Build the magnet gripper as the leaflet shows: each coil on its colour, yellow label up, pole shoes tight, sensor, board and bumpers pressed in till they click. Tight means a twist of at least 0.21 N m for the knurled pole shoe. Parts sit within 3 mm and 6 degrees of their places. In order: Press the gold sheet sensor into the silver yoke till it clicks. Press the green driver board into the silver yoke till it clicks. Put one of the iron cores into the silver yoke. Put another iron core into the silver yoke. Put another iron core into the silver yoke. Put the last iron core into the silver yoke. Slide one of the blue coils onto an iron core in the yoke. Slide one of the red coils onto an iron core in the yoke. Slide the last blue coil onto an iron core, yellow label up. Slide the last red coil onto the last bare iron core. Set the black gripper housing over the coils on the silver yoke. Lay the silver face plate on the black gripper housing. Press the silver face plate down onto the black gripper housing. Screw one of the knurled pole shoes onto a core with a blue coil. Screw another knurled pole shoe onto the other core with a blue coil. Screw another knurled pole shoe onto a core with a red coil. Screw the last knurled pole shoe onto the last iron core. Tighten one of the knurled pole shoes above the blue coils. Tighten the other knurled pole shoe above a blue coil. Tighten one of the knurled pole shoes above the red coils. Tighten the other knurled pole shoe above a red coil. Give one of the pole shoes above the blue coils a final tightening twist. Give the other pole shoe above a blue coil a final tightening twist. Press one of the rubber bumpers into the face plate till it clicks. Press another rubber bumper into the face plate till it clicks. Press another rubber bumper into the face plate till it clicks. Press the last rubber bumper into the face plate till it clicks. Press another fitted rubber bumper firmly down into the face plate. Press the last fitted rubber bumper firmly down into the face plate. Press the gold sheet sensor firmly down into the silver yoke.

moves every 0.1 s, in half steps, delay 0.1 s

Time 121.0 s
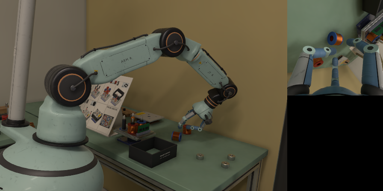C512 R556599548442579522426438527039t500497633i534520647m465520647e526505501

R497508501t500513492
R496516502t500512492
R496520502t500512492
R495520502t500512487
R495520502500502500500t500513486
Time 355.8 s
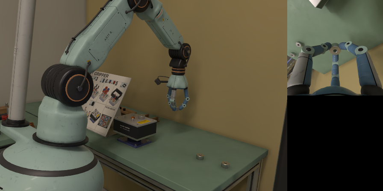C512 R542578555499600500530500595023t500481646i517510646m483511646e492467502

R463498493499434502500
R463500493500434500500
R462498494500434500500
R462498494500434500500
R463500493500434500500i484492492m517490491
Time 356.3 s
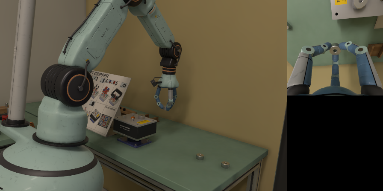C512 R532577553499600500473500596023t500481646i517510646m483511646e487464500

R463500493499432502500
R462500494497432501500
R462500494500434500500
R461500492500434500500
R460498493500434500500
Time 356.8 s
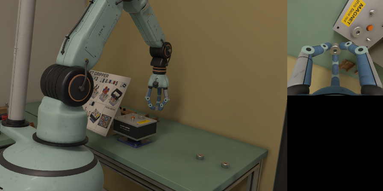C512 R522577551499600499421500561023t500481646i517510646m483511646e482460498

R458498493500432500500
R458500493500434500500
R457500494500434500500
R456500493499434502500
R454500492500432500500
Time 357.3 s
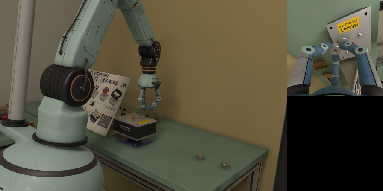C512 R509577549500600499400500495023t500481646i517510646m483511646e476456495

R452500491502434501500
R449500489502434501500
R444502489500432500500
R441504490500432500500
R441512490499442502500
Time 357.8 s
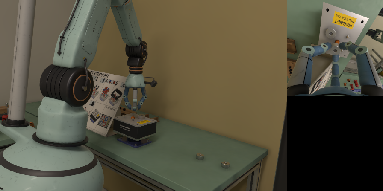C512 R494578546500600500423500436023t500481646i517510646m483511646e470453491

R445520492499454502500
R464516495500472500500
R488506498502490501500
hold
R500500500
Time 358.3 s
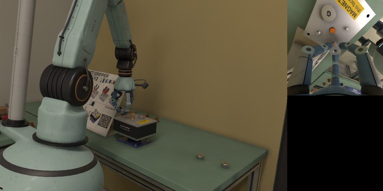C512 R486581545499600500440500420023t500481646i517510646m483511646e468453491

hold
R502502501
R503506502498500499500t500513494i484493493m518490491
R503508502
R502510501
